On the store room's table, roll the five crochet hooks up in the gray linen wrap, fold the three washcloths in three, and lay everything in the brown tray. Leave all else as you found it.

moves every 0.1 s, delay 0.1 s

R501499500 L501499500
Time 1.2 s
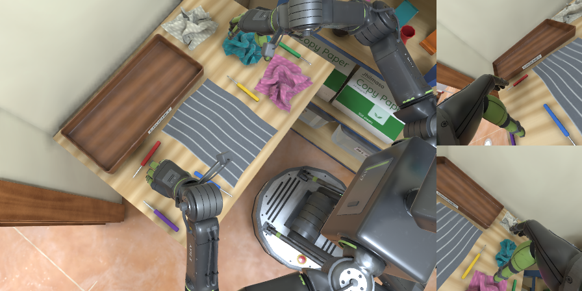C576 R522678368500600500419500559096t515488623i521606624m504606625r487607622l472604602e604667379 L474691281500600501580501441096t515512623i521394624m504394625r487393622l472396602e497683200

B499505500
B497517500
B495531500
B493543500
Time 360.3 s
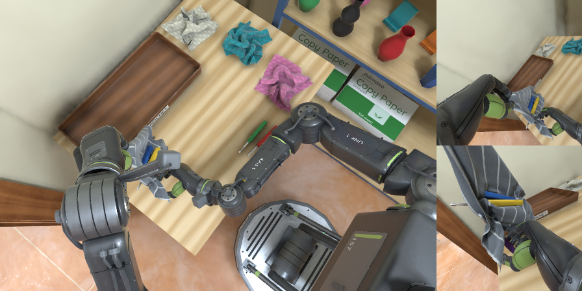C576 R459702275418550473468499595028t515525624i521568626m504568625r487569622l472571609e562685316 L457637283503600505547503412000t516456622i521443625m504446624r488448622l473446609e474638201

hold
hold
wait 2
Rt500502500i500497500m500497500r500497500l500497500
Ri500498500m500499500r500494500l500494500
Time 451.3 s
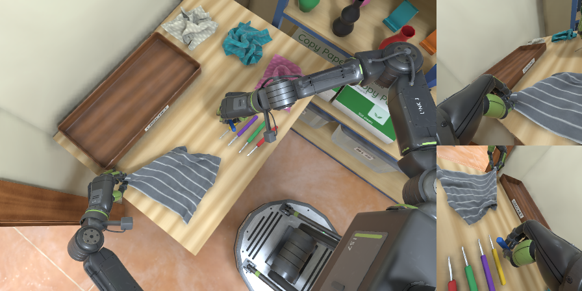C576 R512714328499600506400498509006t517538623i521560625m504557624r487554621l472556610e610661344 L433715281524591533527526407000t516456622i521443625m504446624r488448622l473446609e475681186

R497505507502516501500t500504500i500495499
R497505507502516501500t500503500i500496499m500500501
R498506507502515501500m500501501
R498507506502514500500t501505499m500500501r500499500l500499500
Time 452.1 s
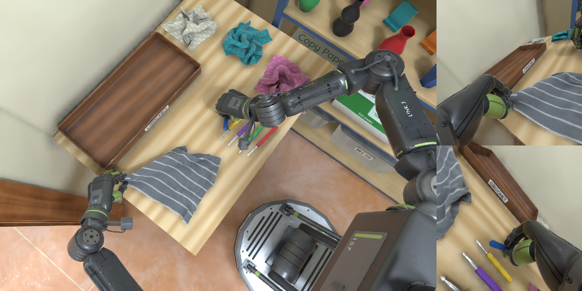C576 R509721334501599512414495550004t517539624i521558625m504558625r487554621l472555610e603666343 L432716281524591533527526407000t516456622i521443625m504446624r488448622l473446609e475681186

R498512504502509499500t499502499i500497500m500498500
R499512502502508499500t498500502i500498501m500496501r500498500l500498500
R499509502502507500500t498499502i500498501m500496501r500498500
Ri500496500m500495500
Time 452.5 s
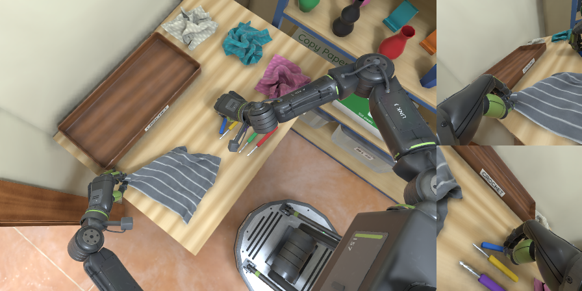C576 R508725335503599514421494561000t516542623i521555625m504555626r487552622l472554610e598669342 L433715281524591533527526407000t516456622i521443625m504446624r488448622l473446609e475680186

R502509502500502499500i500498499m500499499
Rt501504499i500496499m500498499
Rt501508497i500495498m501498499
hold
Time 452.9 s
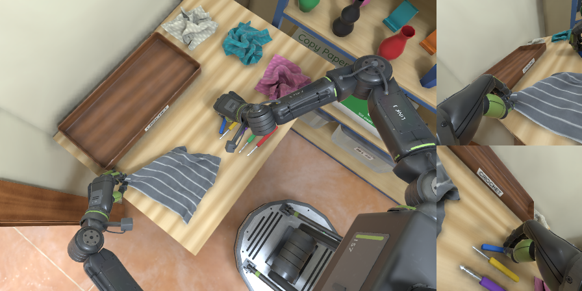C576 R507725335504599514423494563000t514542624i521553625m504552625r487551621l472553610e597669341 L433715281524591533527526407000t516456622i521443625m504446624r488448622l473446609e475680187

R501500501500500500500m500498499
R500499501
hold
Rt501506498
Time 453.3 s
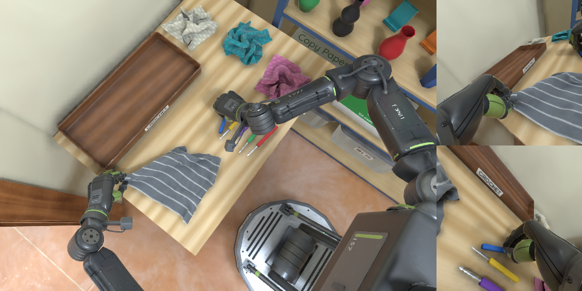C576 R507725336504599514423494563000t514544623i521553625m504551625r487551621l472553610e596669341 L432716282524591533527526407000t516456622i521443625m504446624r488448622l473446609e475680187

hold
hold
Rt501501499i499499499m500502500r500503500l500503500
Rt501492501i500506500m500509501r500509500l500506500
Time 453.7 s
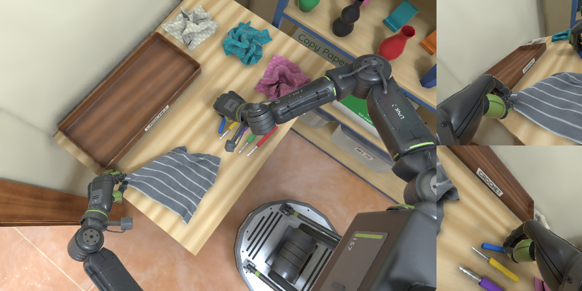C576 R507725336504599514423494563000t515544623i521553625m504551625r487551621l472553610e597669341 L432715281524591533527526407000t516456622i521443625m504446624r488448622l473446609e475681187

Rt500485501i500511500m500510500r500514500l500514500
Rt500483502i500511501m500512501l500511500
Rt501484501r500508500l500509500
Rt501493500i500503500r500503500
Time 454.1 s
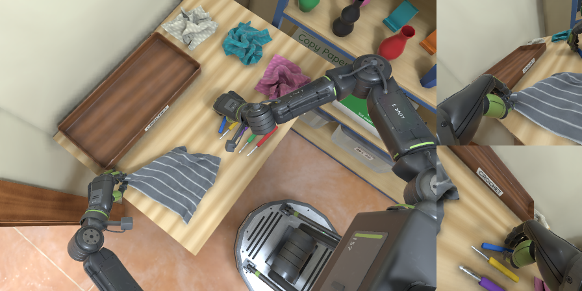C576 R507725336504599514423494563018t515530624i521564626m504563625r487564621l473566610e597669341 L433716281524591533527526407000t516456622i521443625m504446624r488448622l473446609e475681187

Rt500499500
Rt500502500
R501498499
R501497499
R500495499
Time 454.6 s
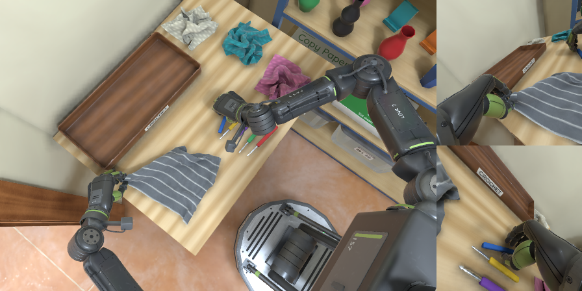C576 R507725336504599514423494563023t515528624i521565625m504566626r487566621l472568610e597669341 L432715281524591533527526407000t516456622i521443625m504446624r488448622l473446609e475681186

R500494498
R500495498
R500497499
hold
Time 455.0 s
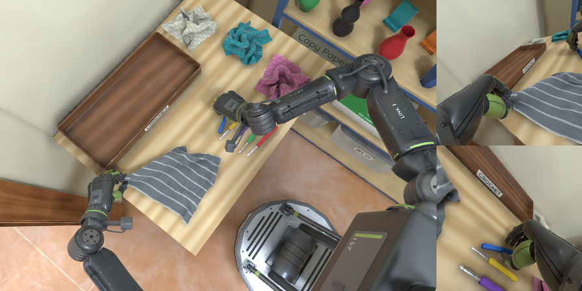C576 R507723335504599514423494563023t515528624i521565625m504566626r487566621l472568610e596669341 L432716281524591533527526407000t516456622i521443625m504446624r488448622l473446609e475680186

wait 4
R500499499
hold
hold
hold
R500490498499498501500
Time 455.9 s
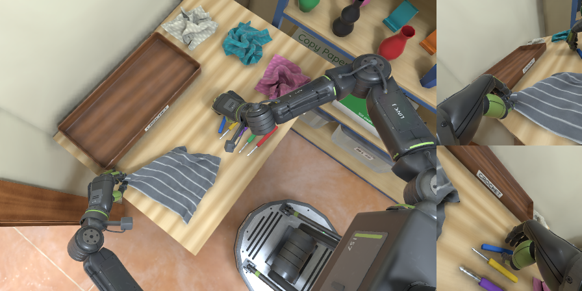C576 R507723335504599514423494563023t515528624i521565625m504566626r487566621l472568610e596669341 L432716281524591533527526407000t516456622i521443625m504446624r488448622l473446609e475681186

R499482497498495501500
R498478496497492502500
R497480494496489502500i500501500m500501499r500501500 L501499499
R493485491496487502500
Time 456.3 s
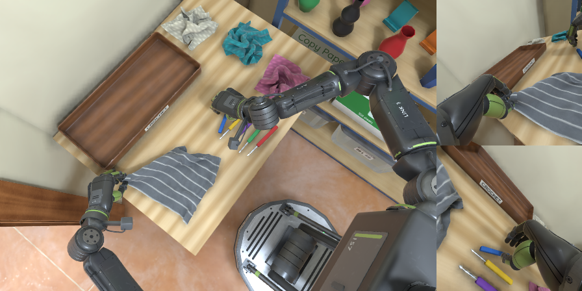C576 R506716333500599510416495554023t515528624i521566625m504566626r487566621l472568610e599665342 L432716281524591533527526407000t516456622i521443625m504446624r488448622l473446609e475681186

R489491488496485502500t500499500i500502500m500502500l500501500
R485496485497484501500r500501500
R481496484497483501500t500498500r500502500l500502500e488497498
R478497481497483502500i500501500e485497497
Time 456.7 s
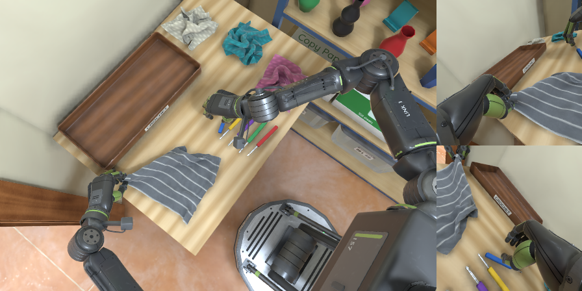C576 R499713327497600505406495534026t515527624i521567625m504567625r487568621l473569610e597664342 L432716281524591533527526407000t516456622i521443625m504446624r488448622l473446609e475681186

R476497480497483502500
R475499479498484501500
R475499480499484501500
R476502480500486500500
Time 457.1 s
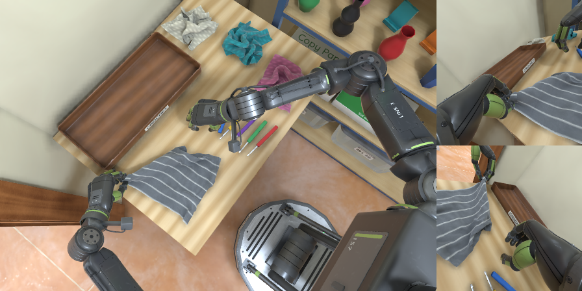C576 R488713319495600500401495510027t515526624i521568625m504567625r487569621l473570610e588664340 L432716281524591533527526407000t516456622i521443625m504446624r488448622l473446609e475680186

R477504481500488500500
R480504483500490501500
R484503487500493501500
R492502493500496500500
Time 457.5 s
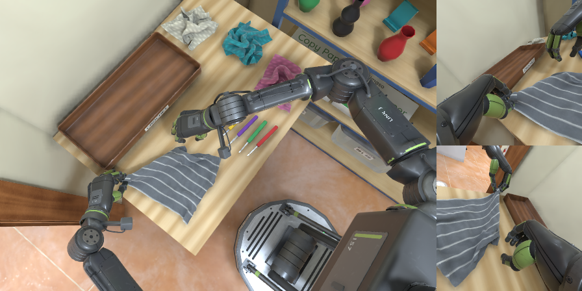C576 R479715312495600500400495496027t515526624i521568625m504567625r487569621l473570610e581665336 L432716281524591533527526407000t516456622i521443625m504446624r488448622l473446609e475680186

hold
hold
hold
hold
